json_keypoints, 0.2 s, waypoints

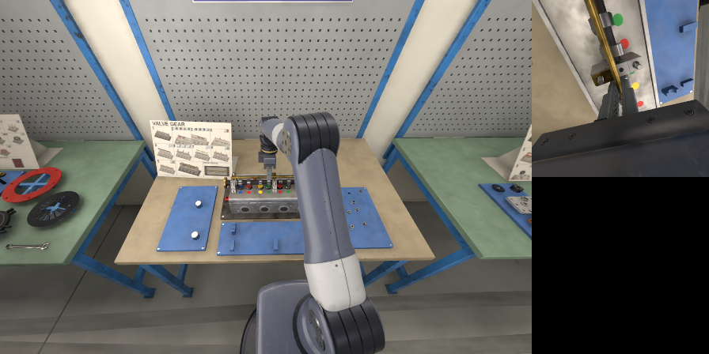R 574 140 169, -20 0 -98, -98 -2 20, 8. Base. Head 0 48. Camera 20 154 778, 67 0 -74, 0 -100 0
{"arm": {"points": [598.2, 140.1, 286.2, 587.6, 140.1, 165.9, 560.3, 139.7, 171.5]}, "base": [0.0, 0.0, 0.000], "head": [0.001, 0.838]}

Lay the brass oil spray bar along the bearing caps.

{"arm": {"points": [597.5, 140.6, 285.1, 594.2, 140.9, 163.4, 555.0, 140.2, 171.1]}, "base": [0.0, 1.0, 0.000], "head": [0.000, 0.837]}
